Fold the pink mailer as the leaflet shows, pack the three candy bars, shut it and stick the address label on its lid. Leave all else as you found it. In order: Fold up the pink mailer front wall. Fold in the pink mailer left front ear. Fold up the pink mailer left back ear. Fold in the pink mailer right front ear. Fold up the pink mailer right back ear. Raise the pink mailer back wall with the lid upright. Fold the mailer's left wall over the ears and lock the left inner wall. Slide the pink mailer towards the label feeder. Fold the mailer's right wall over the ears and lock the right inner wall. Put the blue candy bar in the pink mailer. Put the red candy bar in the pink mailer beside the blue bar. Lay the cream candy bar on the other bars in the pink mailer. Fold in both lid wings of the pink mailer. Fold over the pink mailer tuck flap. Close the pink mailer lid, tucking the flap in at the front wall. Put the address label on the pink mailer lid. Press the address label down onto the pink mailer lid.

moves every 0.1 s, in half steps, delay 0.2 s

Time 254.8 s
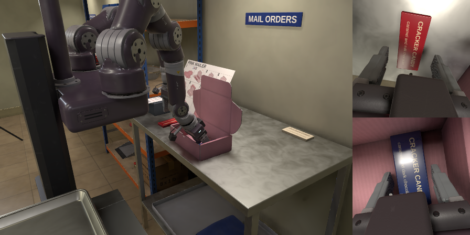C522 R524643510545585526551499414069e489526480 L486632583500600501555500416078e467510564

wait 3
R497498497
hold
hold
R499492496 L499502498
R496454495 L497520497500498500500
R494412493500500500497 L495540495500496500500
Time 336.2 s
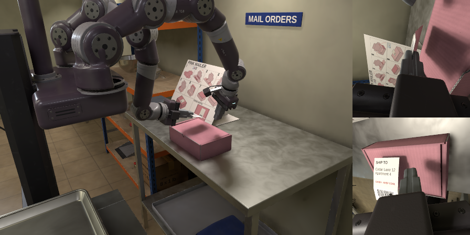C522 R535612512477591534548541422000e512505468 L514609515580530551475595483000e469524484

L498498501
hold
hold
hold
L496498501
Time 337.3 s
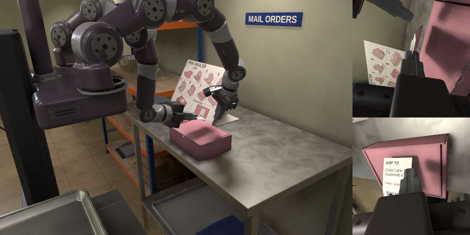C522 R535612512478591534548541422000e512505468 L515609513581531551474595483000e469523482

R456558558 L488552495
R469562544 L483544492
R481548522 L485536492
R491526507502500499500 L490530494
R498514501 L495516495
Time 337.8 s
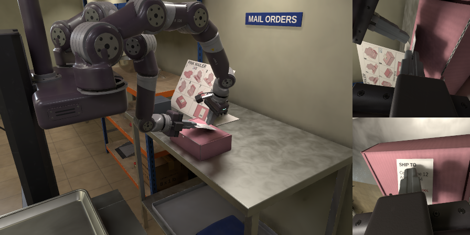C522 R527625523478592533549540423000e509517476 L513621512580530551475595483000e467536480

R498512499
R498508501
hold
hold
L498500499498500501509
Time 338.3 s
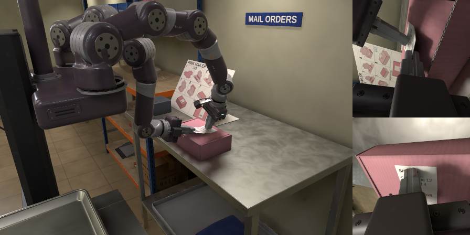C522 R527628523478591534549541423000e509519476 L513624511580530551475595483000e467538480

R498504499 L495498497500502500500
R493492498 L486494494500512500500
R486480494 L476492494500524500500
R473486485 L466490499500532500500
R463502479 L458488506500536500500
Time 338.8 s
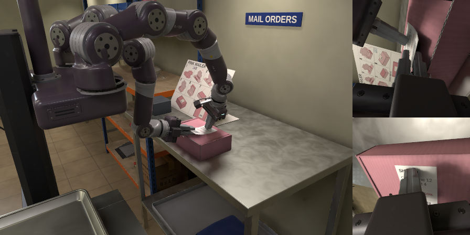C522 R527627523478591534549541423000e508517476 L511624510583531546473595484009e466537481

R470514483 L450482531500534500500
R488516495 L447476556500528500500
R498512501 L450472574499518498500
R498504501 L454472581
R493492498 L457470585
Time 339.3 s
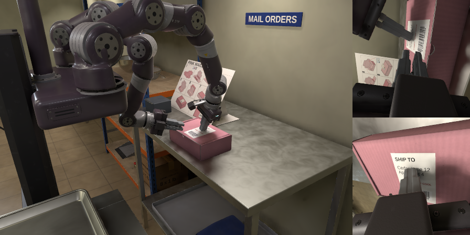C522 R521628519478591534549541423000e507516476 L499619518592531522469595493009e468537508

R488480493 L459468584500500500540
R475486484 L459464582500500500540
R464502477 L460460580499500498540
R472514483 L463456577501500498531
R488516493 L470456571
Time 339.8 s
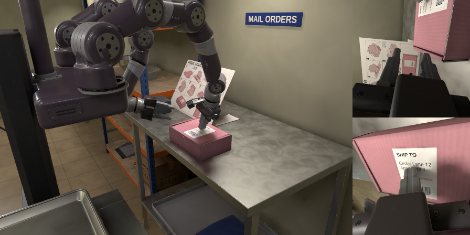C522 R518626517478591534549540423000e506512475 L488611540593531520469595493062e455529547

L483470544
L496488516
R496490495
R489480491
R474488482
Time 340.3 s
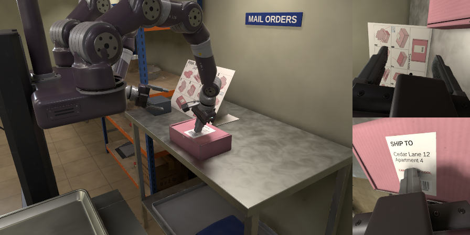C522 R515628516478591534549540423000e505512475 L483604553593531520470595494080e443522559

R462504475 L495498497
R472512481
R489516491
hold
hold
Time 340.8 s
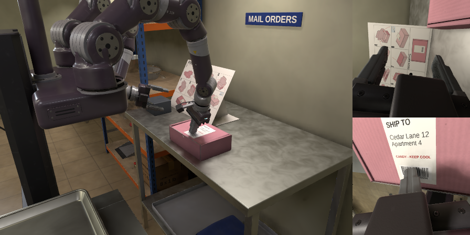C522 R510628512478591534549540423000e503511475 L483604553593530520470595494080e443522560

hold
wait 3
L503498495
hold
hold
hold
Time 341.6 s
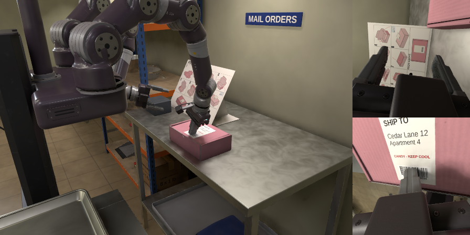C522 R510628512478591534549541423000e504511475 L483604552593531520470595494080e444522559

R503464495498500499540
R505424488495500497540
R513414471485500492540 L499498496
R518428453475500484540
R522436444470500481500
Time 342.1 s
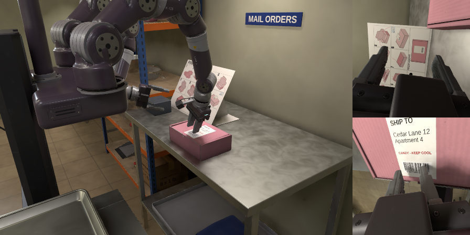C522 R511619511479593532550538422054e502499473 L484604553593531520470595494080e444523559

R524436443467500480500
R525436443467500480500
R526440445470500481500
R517462464480500487500 L499498498
R506484484
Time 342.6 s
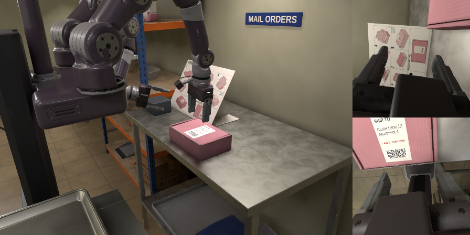C522 R517602497496600506554507416080e496481471 L483604552593531520470595494080e444523559

R501496496
hold
hold
hold
hold
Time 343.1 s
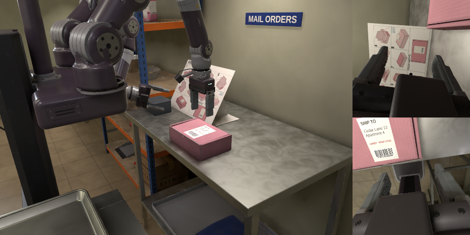C522 R519599494500600500554500416080e495480471 L483604552593531520470595494080e444522559

hold
hold
hold
hold
hold
